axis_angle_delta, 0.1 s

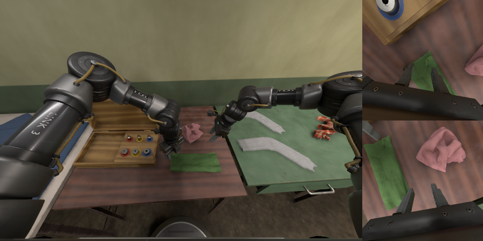R 549 -171 90, 5 34 -94, 99 -14 0, 44. L 454 43 63, 0 0 -100, 69 -72 0, 44. Base. Head 0 45. Camera 131 0 631, 71 0 -71, 0 -100 0

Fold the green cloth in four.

right position: -2.2 -0.2 -0.7; rotation: -0.51 0.03 0.86 2.3
left position: 0.5 0.0 -0.2; rotation: 0.00 0.00 1.00 9.5
base: 0.0 0.0 0.0
head: 0.1 0.0
